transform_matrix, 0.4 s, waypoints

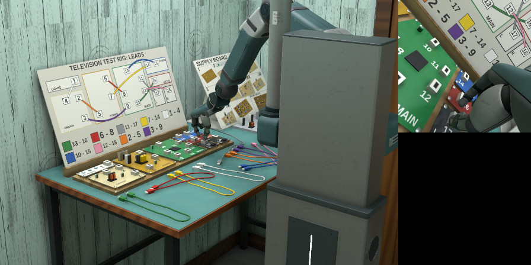R 231 647 59, 17 7 -98, 7 99 8, 8, tips 15 30 124, 15 63 126, 6 44 77. Base. Camera -1289 -545 698, 74 59 -31, 62 -78 0
matrix: -0.982 0.067 0.174 0.231 0.080 0.995 0.067 0.647 -0.168 0.079 -0.983 0.059; gripper: 0.008; thumb: 0.015 0.030 0.124; index: 0.015 0.063 0.126; middle: 0.006 0.044 0.077
base: 0.000 0.000 0.000

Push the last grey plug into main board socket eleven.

matrix: -0.987 0.051 0.156 0.219 0.051 0.999 -0.006 0.648 -0.156 0.002 -0.988 0.125; thumb: 0.015 0.031 0.124; middle: 0.006 0.043 0.075
